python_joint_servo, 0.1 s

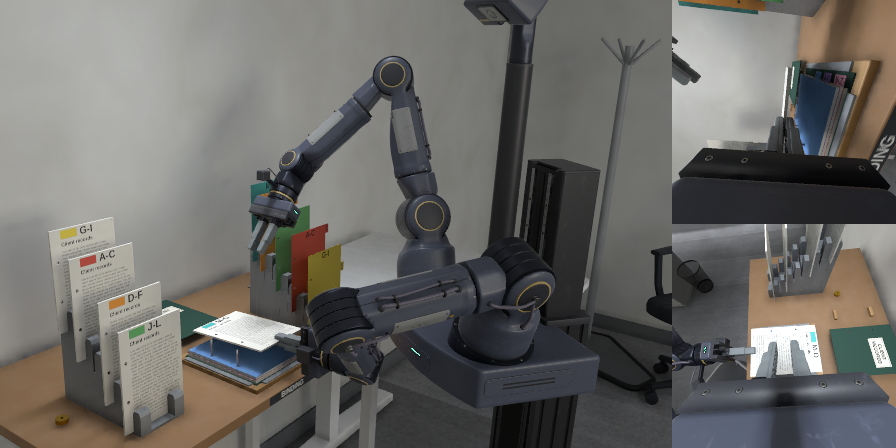R joints 8 8 -17 120 40 34 81, 441 -278 273, 51 40 -76, 62 -78 0, 18. L joints 5 98 22 109 140 73 -139, 406 -168 85, 62 -78 -6, -4 4 -100, 3. Torso joints 577. Base. Camera 718 1175 746, -29 -92 -27, -95 29 4
right.servo_j([0.146, 0.134, -0.305, 2.089, 0.696, 0.588, 1.412])
right.gripper.move(0.018)
left.servo_j([0.079, 1.703, 0.392, 1.904, 2.446, 1.275, -2.433])
left.gripper.move(0.003)
torso.move(0.577)
base.move(0.000, 0.000, 0.000)

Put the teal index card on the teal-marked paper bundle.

right.servo_j([0.138, 0.051, -0.333, 2.003, 0.592, 0.734, 1.533])
right.gripper.move(0.014)
left.servo_j([0.092, 1.683, 0.384, 1.898, 2.430, 1.258, -2.410])
left.gripper.move(0.000)
